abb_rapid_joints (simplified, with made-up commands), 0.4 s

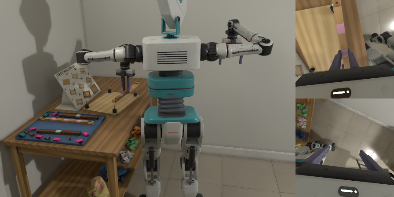R joints 51 93 -29 120 -76 108 -151, 310 -429 1076, 0 0 -100, 0 -100 0, 128. L joints 62 77 -77 135 76 -84 34, 307 299 887, 0 0 -100, -39 -92 0, 26. Torso joints 392. Base. Camera -1666 120 1623, 93 1 -38, 0 -100 -3
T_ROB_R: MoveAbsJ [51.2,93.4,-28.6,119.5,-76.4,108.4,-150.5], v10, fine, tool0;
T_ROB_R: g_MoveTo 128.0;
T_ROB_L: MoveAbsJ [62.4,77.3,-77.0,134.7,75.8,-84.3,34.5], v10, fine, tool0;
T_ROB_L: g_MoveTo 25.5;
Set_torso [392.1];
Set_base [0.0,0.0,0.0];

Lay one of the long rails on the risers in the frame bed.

T_ROB_R: MoveAbsJ [51.2,93.4,-28.5,119.5,-76.4,108.5,-150.5], v10, fine, tool0;
T_ROB_L: MoveAbsJ [65.5,76.0,-81.3,129.9,75.5,-82.2,31.0], v80, fine, tool0;
T_ROB_L: g_MoveTo 0.0;
Set_base [-0.1,0.0,0.0];
